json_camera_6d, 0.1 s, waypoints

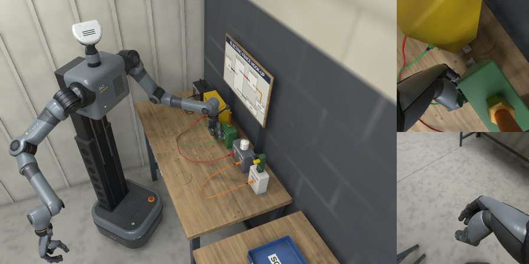R -583 524 1333, 57 55 61, -63 77 -9, 23, tips 17 27 123, 25 66 125, 6 67 124, -13 40 67. L 130 33 1920, 31 95 -8, 27 -17 -95, 6, tips 15 -36 122, 25 -58 125, 6 -58 124, -14 -43 56. Base. Camera 2246, -1 -74 -68
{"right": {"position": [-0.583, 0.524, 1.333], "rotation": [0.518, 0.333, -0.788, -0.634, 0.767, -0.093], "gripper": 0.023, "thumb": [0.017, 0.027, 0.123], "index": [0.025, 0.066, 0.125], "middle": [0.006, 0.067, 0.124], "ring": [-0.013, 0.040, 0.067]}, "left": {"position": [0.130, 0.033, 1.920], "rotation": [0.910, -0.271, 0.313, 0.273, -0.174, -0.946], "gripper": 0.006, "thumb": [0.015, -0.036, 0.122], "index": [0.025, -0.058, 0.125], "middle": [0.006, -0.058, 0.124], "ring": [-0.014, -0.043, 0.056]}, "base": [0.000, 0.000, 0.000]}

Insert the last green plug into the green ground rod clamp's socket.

{"right": {"position": [-0.584, 0.524, 1.333], "rotation": [0.518, 0.333, -0.788, -0.634, 0.767, -0.093], "gripper": 0.024, "thumb": [0.016, 0.026, 0.123], "index": [0.026, 0.066, 0.125], "middle": [0.006, 0.067, 0.124], "ring": [-0.013, 0.041, 0.066]}, "left": {"position": [0.130, 0.032, 1.921], "rotation": [0.905, -0.290, 0.311, 0.269, -0.175, -0.947], "gripper": 0.000, "thumb": [0.018, -0.045, 0.119], "index": [0.025, -0.052, 0.123], "middle": [0.006, -0.054, 0.122], "ring": [-0.014, -0.043, 0.055]}, "base": [0.000, 0.000, 0.000]}
